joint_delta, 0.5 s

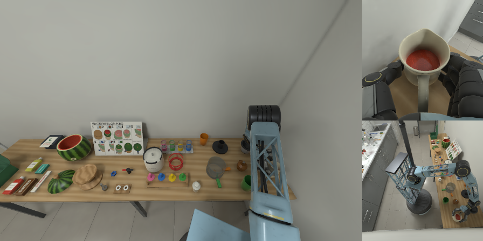R joints -9 65 -16 87 145 -65 54, 675 -221 61, -42 -69 -58, -86 52 0, 82, tips 0 -54 176, 30 43 177, 0 52 178, -30 47 178. Torso joints 573. Base. Head 22 41. Camera 18 235 933, 70 28 -66, 37 -93 0

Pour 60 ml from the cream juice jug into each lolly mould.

R493467500523490496493485t500530495i500488498m500480498r500482498 B500500500
